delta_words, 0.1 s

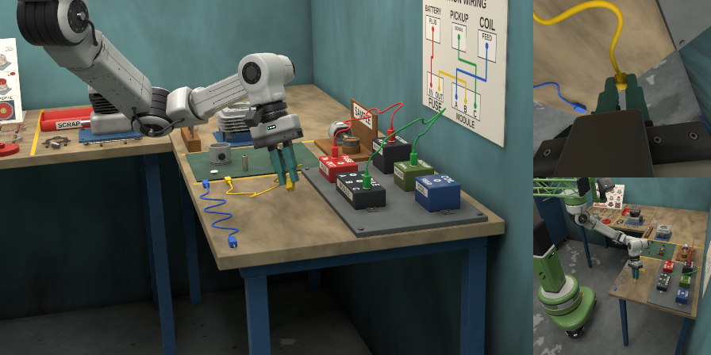R 16 523 1681, 20 94 -27, 94 -27 -23, 14. Base. Camera 631, -2 30 96, 100 5 0

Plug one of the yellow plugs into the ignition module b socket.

R right 14 up 1 away 16 tipaway 7 cw 5 tipright 4 close 14 B500500500
